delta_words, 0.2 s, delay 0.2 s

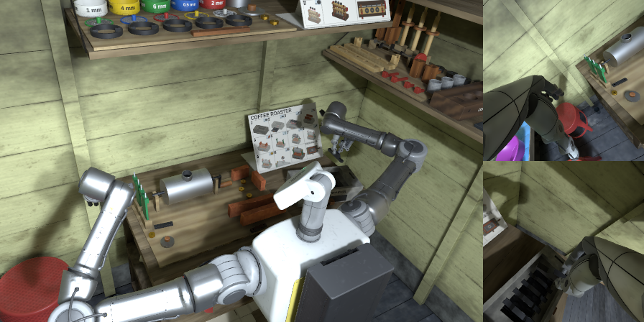R 503 966 1483, -16 99 -7, 91 17 38, 1, tips 17 38 133, 17 62 135, 7 48 68, -11 46 60. L -380 880 917, 0 100 0, 48 0 -88, 104, tips 9 10 133, 25 -112 135, 7 -113 135, -11 -113 131. Base. Camera 1202, 4 58 82, 100 -7 0

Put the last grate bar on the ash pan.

R right 32 down 101 away 9 tipaway 1 cw 8 tipright 1 close 1t500508498i502490497m500500500r500499501 L right 0 B500500500
